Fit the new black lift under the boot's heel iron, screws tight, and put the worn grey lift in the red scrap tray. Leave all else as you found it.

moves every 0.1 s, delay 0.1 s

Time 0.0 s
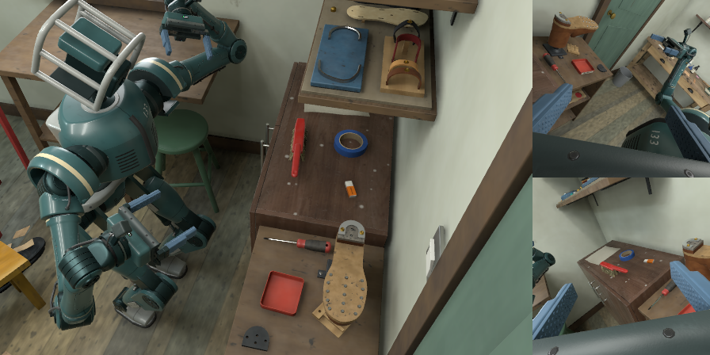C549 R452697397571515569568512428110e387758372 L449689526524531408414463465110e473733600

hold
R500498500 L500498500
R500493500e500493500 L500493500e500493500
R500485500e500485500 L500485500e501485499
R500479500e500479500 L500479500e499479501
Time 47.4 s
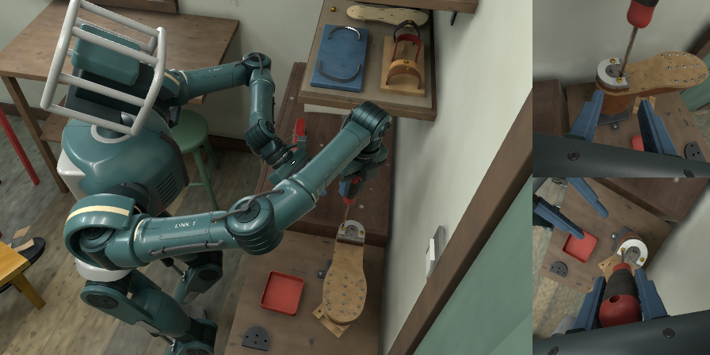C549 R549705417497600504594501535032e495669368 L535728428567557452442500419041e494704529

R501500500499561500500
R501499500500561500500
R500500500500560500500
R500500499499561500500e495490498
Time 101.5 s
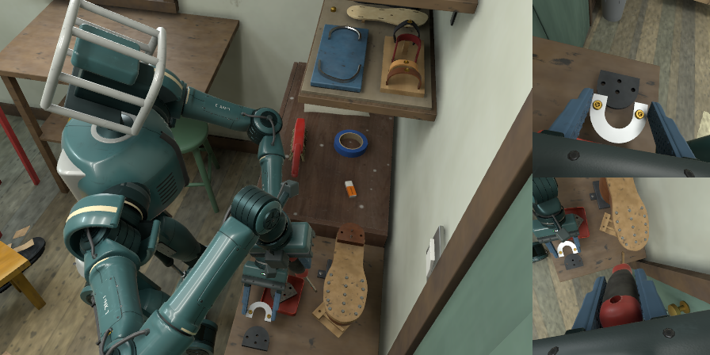C549 R514693362535593512592468477032e449675307 L497783378484571431403499522065e500719486

hold
hold
L499501497
L499503493
L498506487
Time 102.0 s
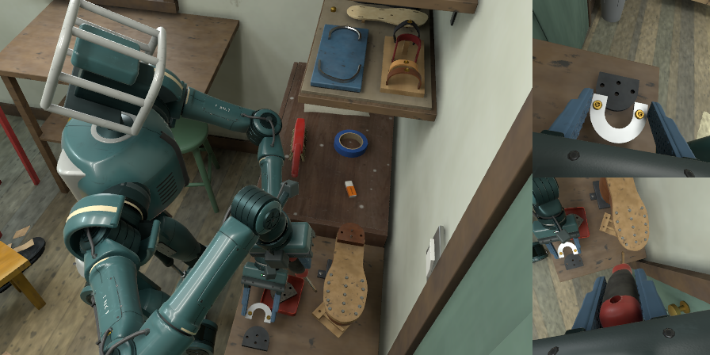C549 R514693362535593512592468477032e449675307 L496783377484571431403499522065e500720485

L498507482500500501500
L497508480
L497508481500499501500
L498508486
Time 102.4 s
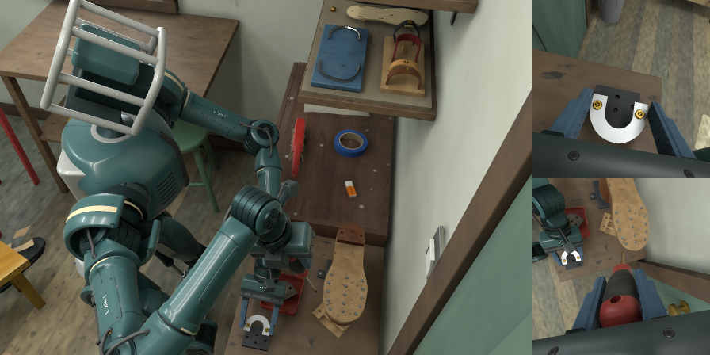C549 R514693362535593512592468477032e449675307 L495787369483571431403498523065e498723478

L499508492
L500509497
L501508499
L500508500
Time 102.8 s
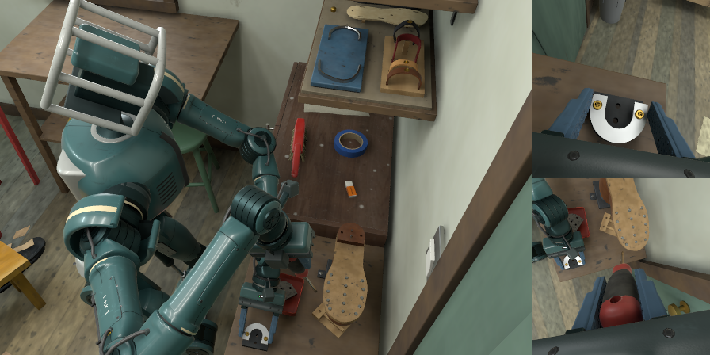C549 R514693362535593512592468477032e449675307 L495791366483571431402498522065e495726474

L500507500
L500506500
L500504500
hold
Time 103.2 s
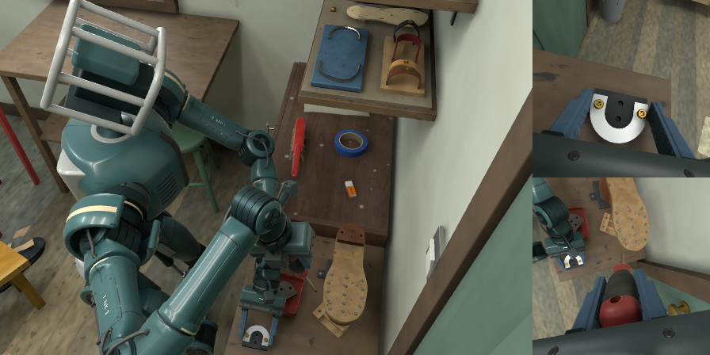C549 R514693362535593512592468477032e449675307 L495793366483571431402498522065e494728473

hold
L500501500500500500510
hold
hold
hold
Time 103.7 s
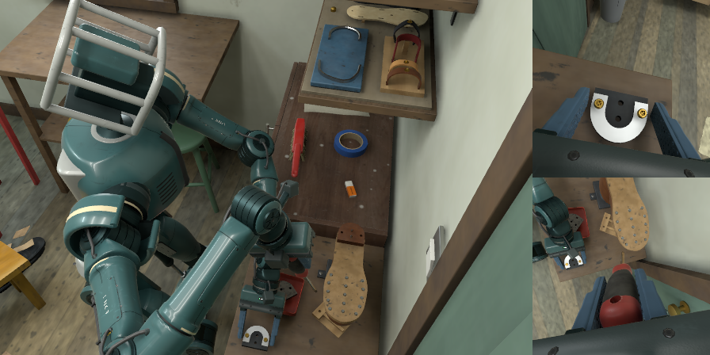C549 R514693362535593512592468477032e449675307 L495794366483570431402498522075e494728473

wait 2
L500501500
L500503500500500499500
L499504500500499498500
hold
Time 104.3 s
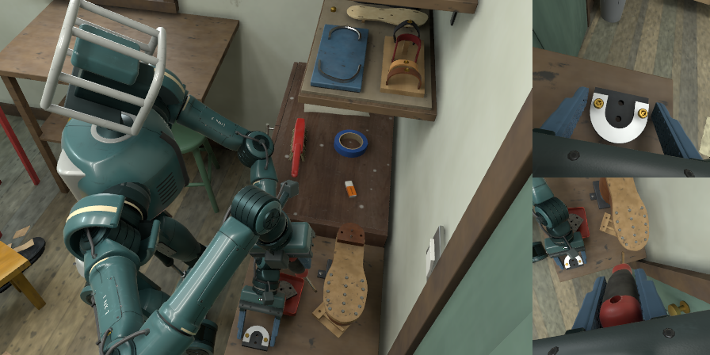C549 R514693362535593512592468477032e449675307 L495794366484571431402499522075e494729473

hold
L501500500
hold
hold
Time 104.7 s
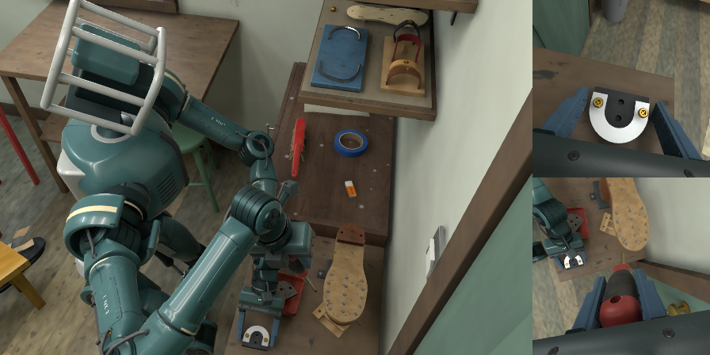C549 R514693362535593512592468477032e449675307 L495795366485571431402500521075e494728473

L500500500500500500460
L500500500500500500460
L500500500500500500460
L500500500500500500490
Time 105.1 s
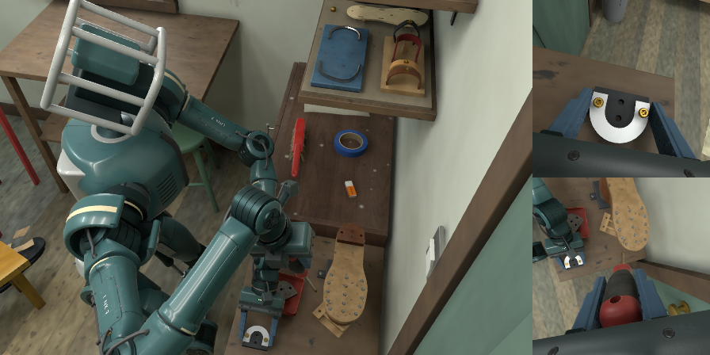C549 R514693362535593512592468477032e449675307 L495795366485571431402500521066e494728473

L500500500500500500490
L500500500500500500490
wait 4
L500497500
L500492500
L500484500
L501476501
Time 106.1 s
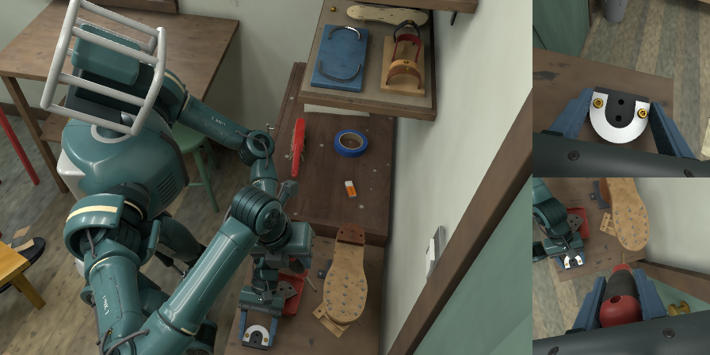C549 R514693362535593512592468477032e449675307 L495793366485571431402500521066e494727473

L505468505
L509464510
L515462516
L518463519
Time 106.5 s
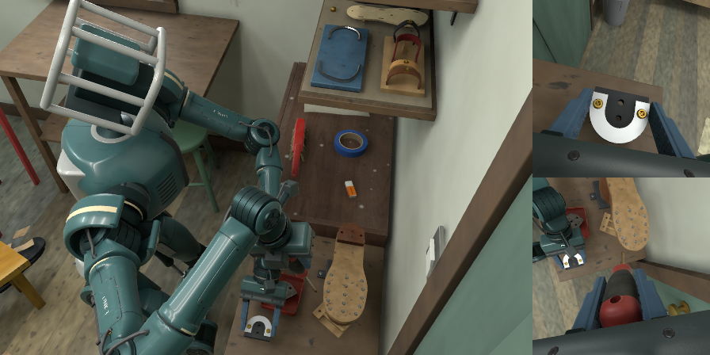C549 R514693362535593512592468477032e449675307 L496783367485571431402500521066e499719477

L521463521
L521463521
L522463522
L522465522501501500500
